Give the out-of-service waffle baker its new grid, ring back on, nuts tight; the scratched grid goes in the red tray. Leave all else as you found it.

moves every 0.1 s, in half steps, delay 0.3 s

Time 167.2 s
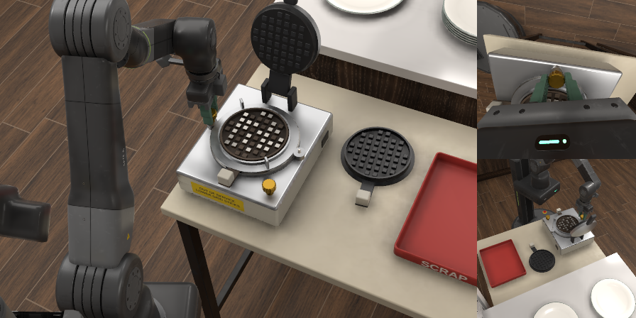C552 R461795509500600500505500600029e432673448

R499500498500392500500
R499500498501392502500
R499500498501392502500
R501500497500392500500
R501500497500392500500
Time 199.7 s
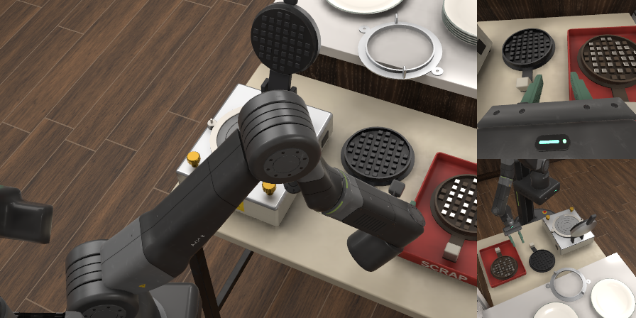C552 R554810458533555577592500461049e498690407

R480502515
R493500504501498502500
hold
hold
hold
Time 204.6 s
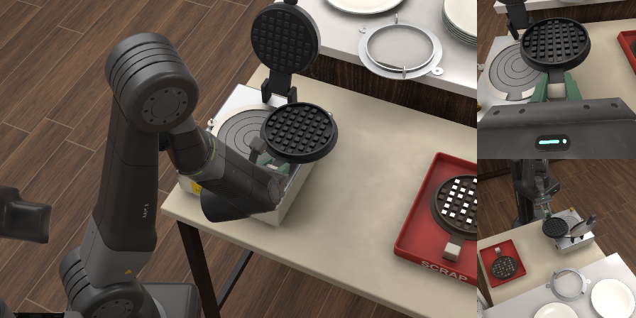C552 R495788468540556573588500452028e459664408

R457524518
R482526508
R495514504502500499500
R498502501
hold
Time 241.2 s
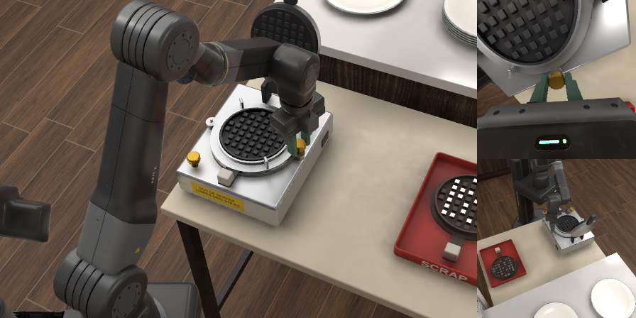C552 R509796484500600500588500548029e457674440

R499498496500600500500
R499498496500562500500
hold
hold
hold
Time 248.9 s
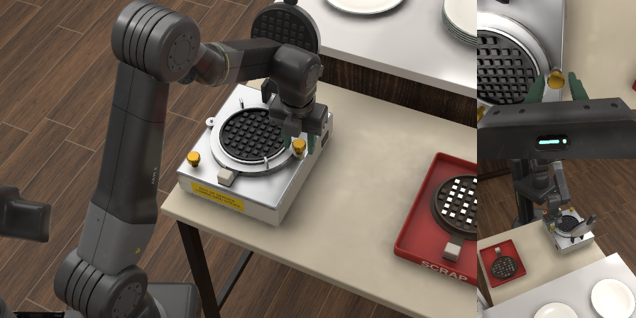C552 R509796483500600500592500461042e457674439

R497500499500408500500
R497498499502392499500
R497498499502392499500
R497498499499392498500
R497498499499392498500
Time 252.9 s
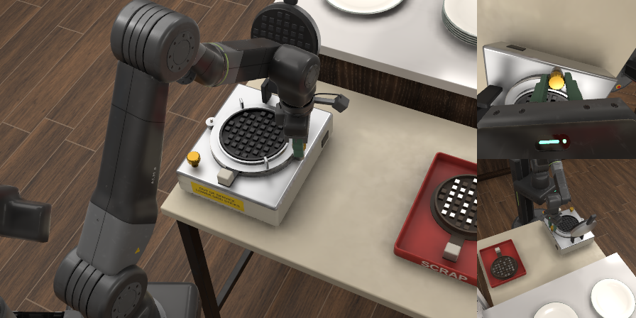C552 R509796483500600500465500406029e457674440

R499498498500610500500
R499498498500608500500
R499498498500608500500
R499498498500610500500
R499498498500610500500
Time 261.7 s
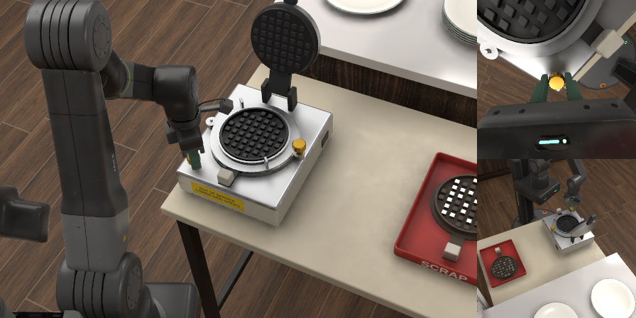C552 R452800483500600500522500403029e428665436

R516458550500450500500
R523474566500436500500
R527490577500428500500
R528498579500428500500
R523500572500432500500
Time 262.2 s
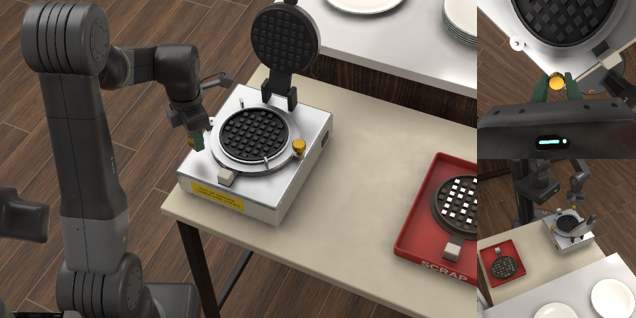C552 R456791492500600500554500416029e429665435

R517506551502448499500
R509510529502466499500
R503506510502482499500
R501500502
hold
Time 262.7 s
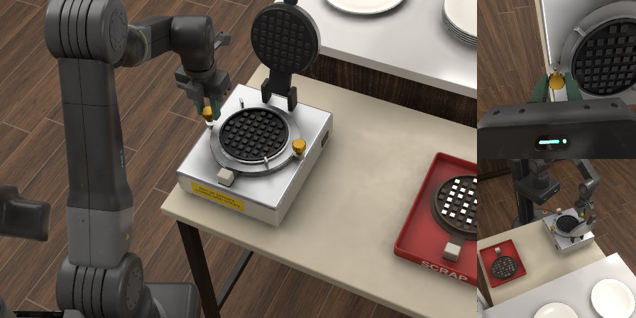C552 R461792509500600500589500454029e432671445

hold
R498504501
R499508503
R499510503
R499508498
R499506498
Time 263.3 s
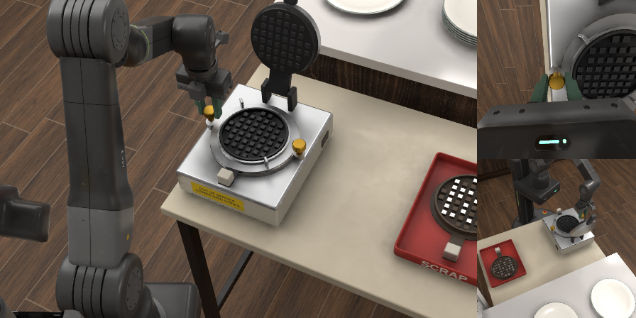C552 R461793510500600500591500459029e432672447

hold
hold
R499500498501546502500
R499500498501592502500
R499500498500608500500
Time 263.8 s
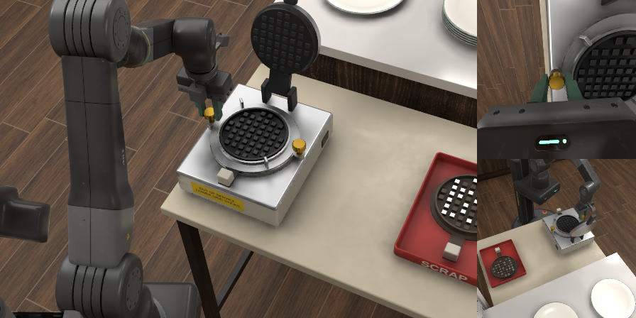C552 R461795510500600500591500459029e432673448

R497500499500608500500
R497500499501608502500
R498500501501608502500
R498500501500608500500
R498500501500608500500
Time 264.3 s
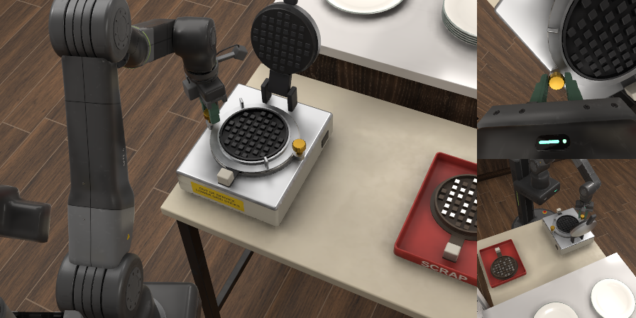C552 R462795510501600500537500407029e432673448

R497500503503608501500
R499500503502610499500
R499500503502610499500
R499500503502608499500
R499500504502608499500
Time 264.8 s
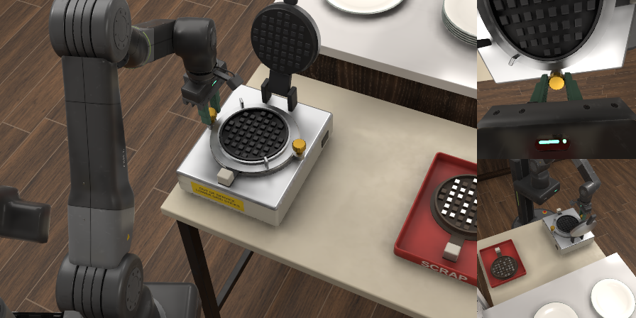C552 R462795509500600500431500428029e432673448

R499500504502608499500
R501500504502608499500
R501500504502608499500
R501500504502608499500
R503500503502608499500
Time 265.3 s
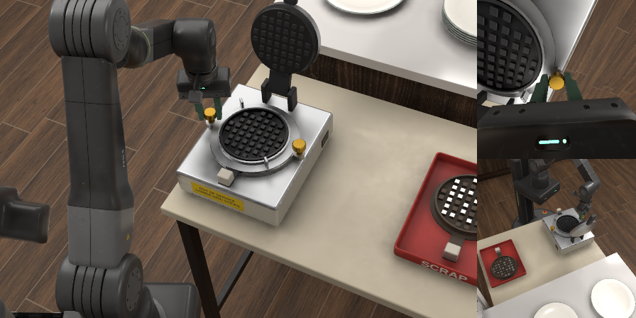C552 R461795509500600499401500513029e432673448

R503500503502608499500
R505500503500608500500
R504500501500608500500
R504500501499608498500
R504500499499608498500
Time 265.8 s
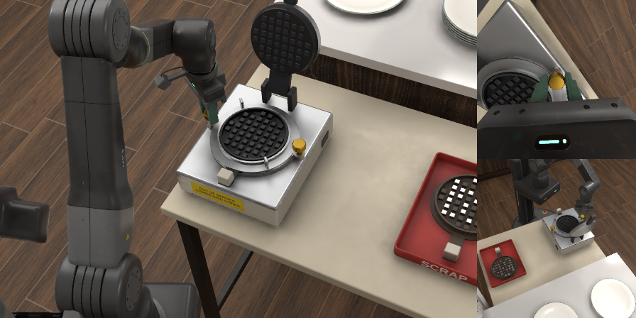C552 R461795509499600500470500596029e432673448

R504500499499610498500
R505500496499610498500
R505500496500608500513
R503500497500608500500
R503500495497600499500
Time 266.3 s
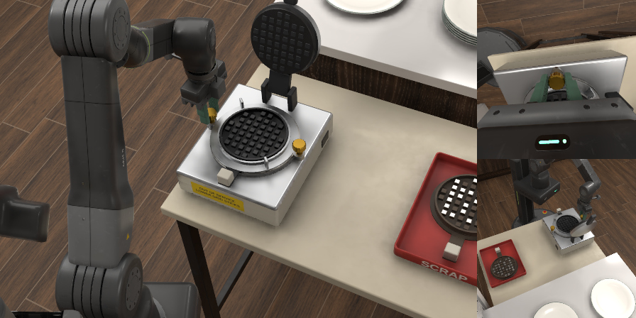C552 R461795510500600500568500573029e432673448

R501500496498562501500
R499498498500522500500
hold
hold
hold
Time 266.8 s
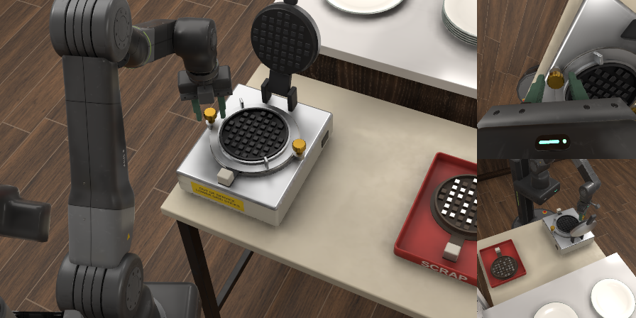C552 R461795509499600500600501503042e433673448

hold
R499500498500452500500
R499500498500406500500
R499498498502394499500
R499498498502394499500
R499498498500392500500
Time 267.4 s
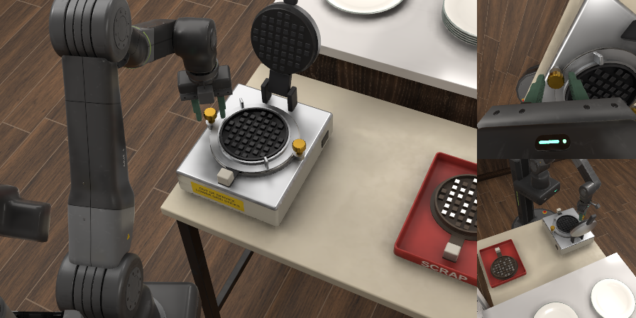C552 R461795509500600500596500527042e433673448

R499498498500392500500
R499498498500392500500
R499500498500392500500
R500500500500392500500
R499498498500392500500
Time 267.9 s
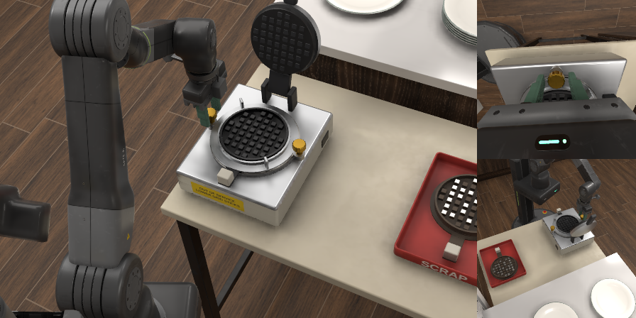C552 R461795509500600500526500597042e433673448

R499498498500392500500
R499498498500392500500
R499500498500392500500
R499498498500392500500
R499498498502392499500
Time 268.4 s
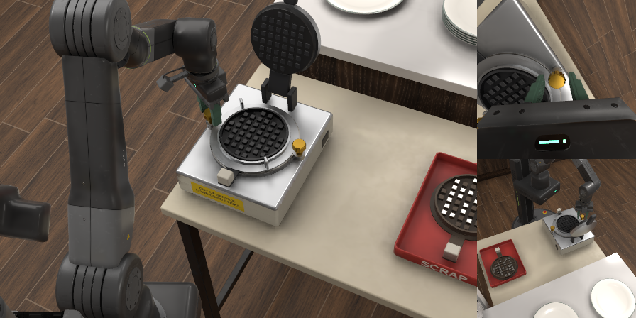C552 R461795509500600500430500571042e433673448

R499498498502392499500
R499500498499392498500
R499500498499392498500
R499498498500392500500
R499498498500392500500
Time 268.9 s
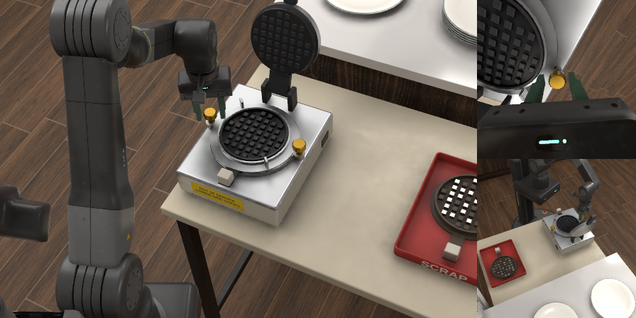C552 R462795509500600500403500475042e433673448

R499498498500392500500
R497498499500392500500
R499498498500392500500
R499498498502392499500
R500500500502392499500
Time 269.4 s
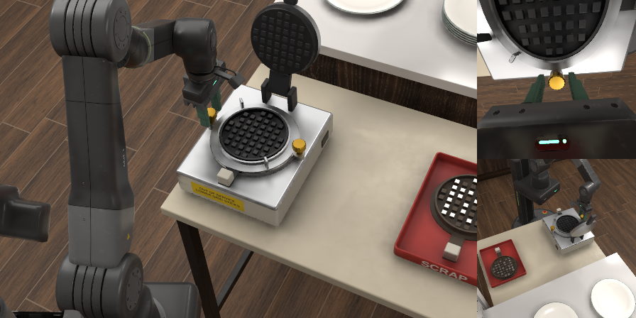C552 R461795509500600500463500407042e433673448

R499500498500392500473
R499498498500392500500
R499498498500400500500
R499498498500438500500
R501500497500478500500
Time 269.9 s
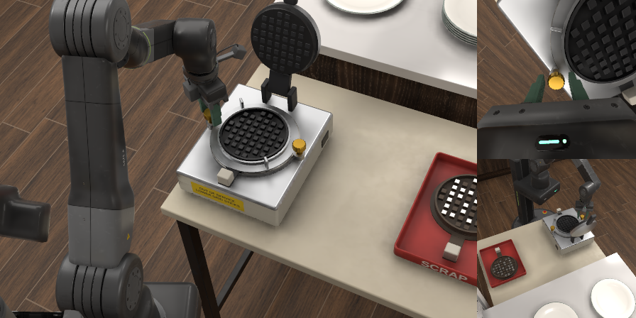C552 R461795509500600500569500428042e433673448

hold
R501500497500500500490
R501500497500502500490
R501500497500510500490
R501500497500548500500
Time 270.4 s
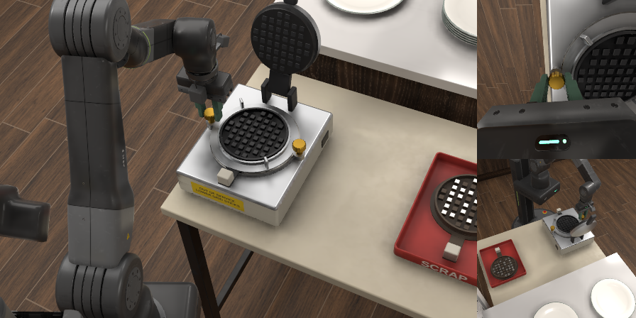C552 R461795510500600500591500459029e432673448

R501500497500588500500
R501500497500606500500
R499500498500610500500
R499500498500610500500
R499500498500610500500
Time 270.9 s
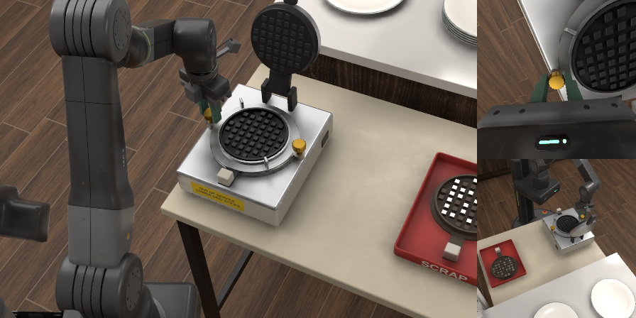C552 R461795510500600500565500424029e433673448

R499500498500608500500
R499500498500608500500
R499500498500608500500
R500500500500608500500
R500500500500608500500
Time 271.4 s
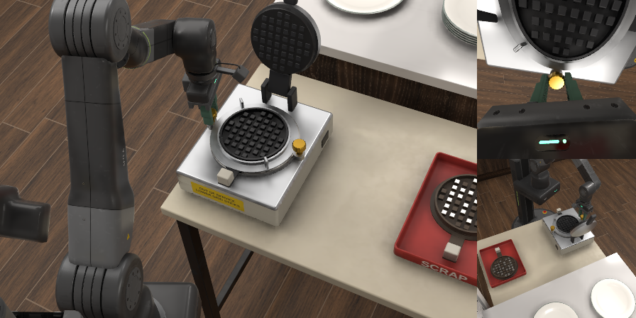C552 R461795509500600500466500406029e432673448

R500500500500608500500
R500500500500608500500
R500500500500608500500
R500500500500608500500
R502500499500608500500
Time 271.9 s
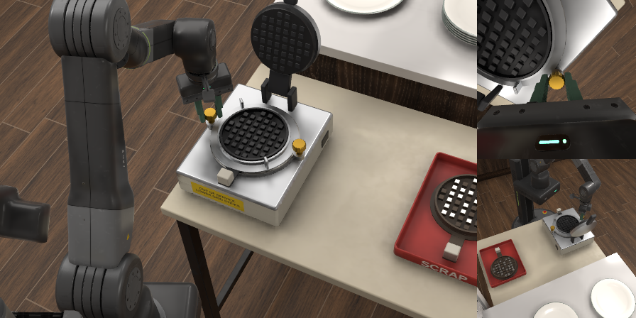C552 R461795509500600500402500482029e432673448

R502500499500608500500
R502500499500608500500
R502500499500608500500
R502500499500610500500
R502500499500610500500
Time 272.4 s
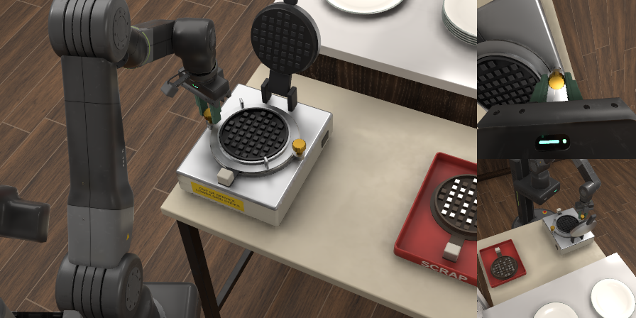C552 R461795509500600500442500582029e432673448

R502500499500608500500
R504500499500608500500
R504500499500608500500
R503500497500608500500
R503500497500608500513
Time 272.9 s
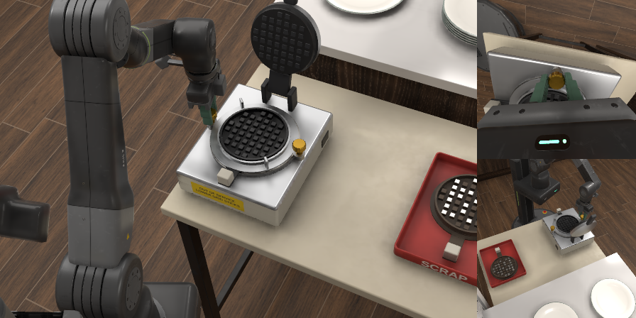C552 R461795510500600500532500595029e432673449

R503500497500608500500
R501500497500600500500
R501500497500562500500
R501498497500522500500
R499498498
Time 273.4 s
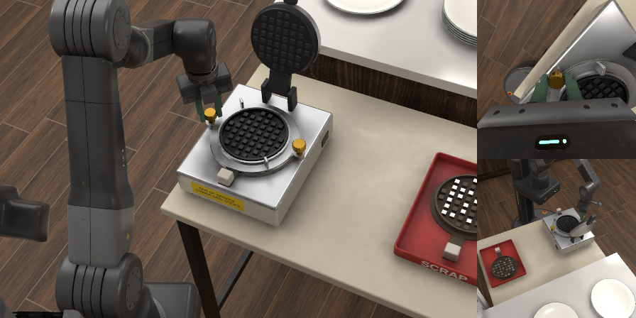C552 R461795510500600500599500512042e433673448

hold
hold
hold
R499498498500454500500
R499498498500408500500
R499498498500392500500
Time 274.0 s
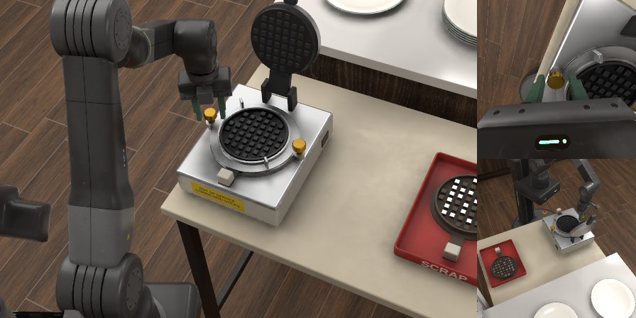C552 R461795510500600500600500503042e433673449

R499498498500392500500
R499500498502392499500
R499500498502392499500
R499498498500392500500
R499498498500392500500
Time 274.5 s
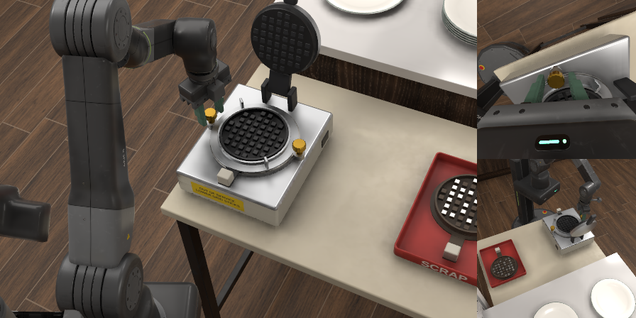C552 R461795509500600500554500584042e433673448

R499498498500392500500
R499498498500392500500
R499498498500392500500
R499500498500392500500
R499500498500392500500
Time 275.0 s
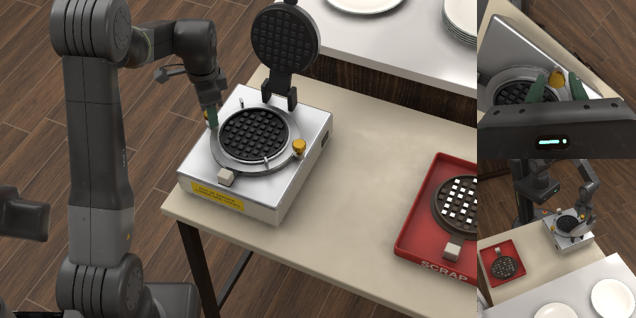C552 R461795509500600500455500589042e433673448

R499498498499392498500
R499498498499392498500
R499498498500392500500
R500500500500392500500
R499498498500392500500
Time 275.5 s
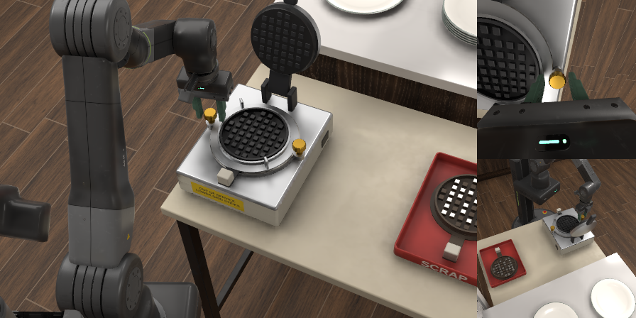C552 R461795509500600500400500506042e432673448

R497498499500392500500
R499498498500392500500
R499500498500392500500
R499500498500392500500
R499498498502392499500
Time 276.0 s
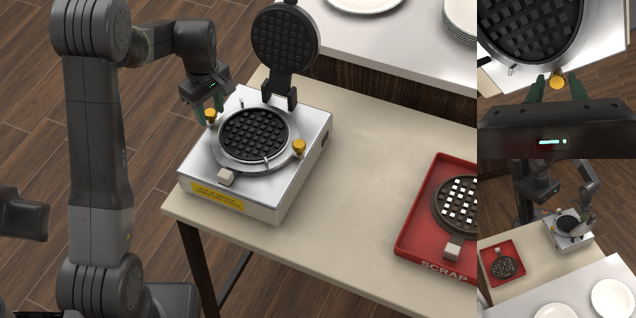C552 R461795509500600500444500417042e433673449

R499498498502392499500
R499498498500392500500
R499498498500392500473
R499498498500392500500
R499498498500400500500
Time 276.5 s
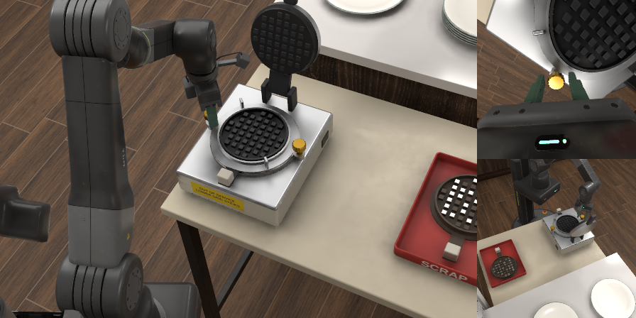C552 R461795509500600500534500406042e432673448

R500500500500438500500
R501500497500478500500
hold
R501500497500502500490
R501500497500502500490
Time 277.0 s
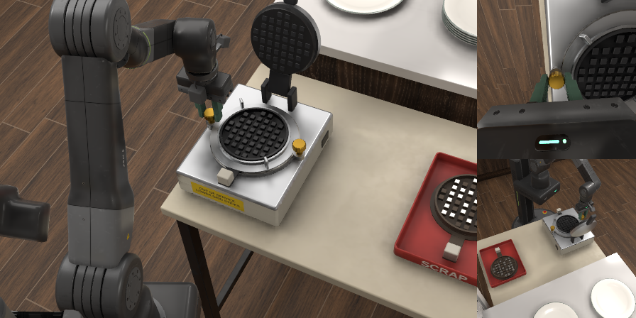C552 R461795510500600500591500459029e432673448

R501500497500508500490
R501500497500548500500
R501500497500588500500
R501500497500606500500
R501500497500610500500
R501500497500612500500
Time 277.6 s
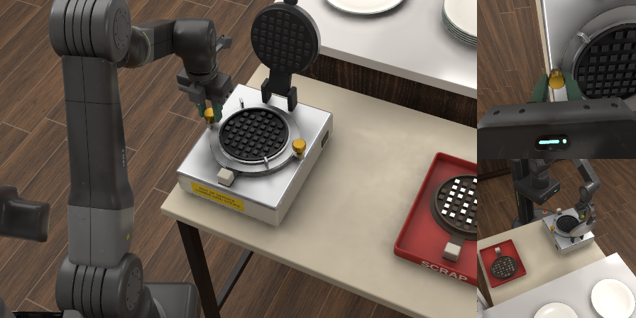C552 R461795510500600500579500438029e433673448

R499500498500612500500
R499500498500610500500
R499500498500610500500
R501500497500608500500
R501500497500608500500
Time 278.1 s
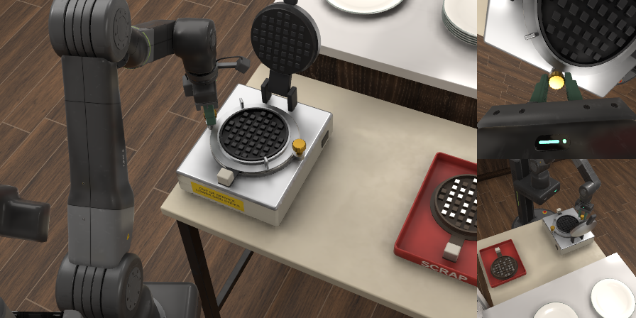C552 R461795509500600500487500401029e432673448

R502500499500608500500
R500500500500608500500
R500500500500608500500
R502500499500608500500
R502500499500608500500
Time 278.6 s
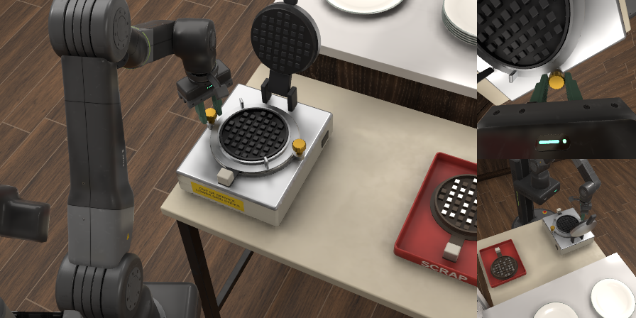C552 R461795509500600500408500462029e432673448

R502500499500608500500
R502500499500608500500
R502500499500610500500
R502500499500610500500
R502500499500608500500
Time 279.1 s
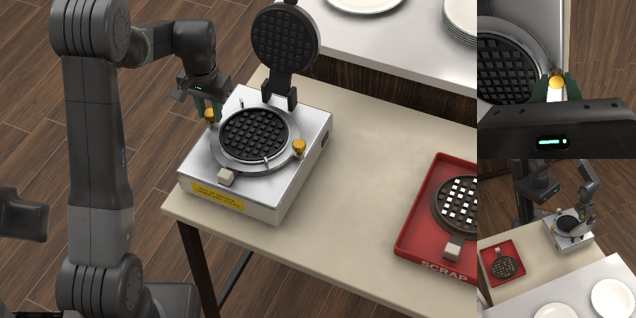C552 R461795509500600500420500560029e432673449

R502500499500608500500
R502500499500608500500
R502500499500608500500
R501500497500608500500
R501500497500608500500
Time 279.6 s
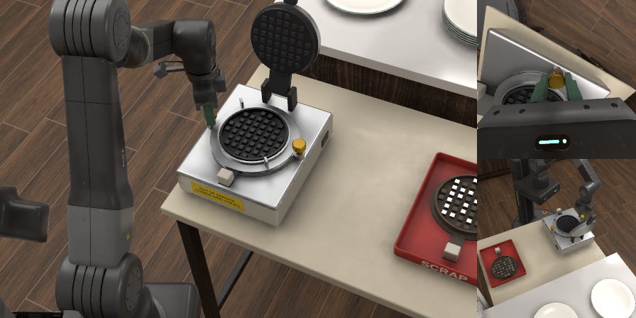C552 R461795509500600500512500599029e432673449

R501500497500608500513
R501500497500608500500
R501500497500600500500
R501500497500562500500
R501500497500522500500
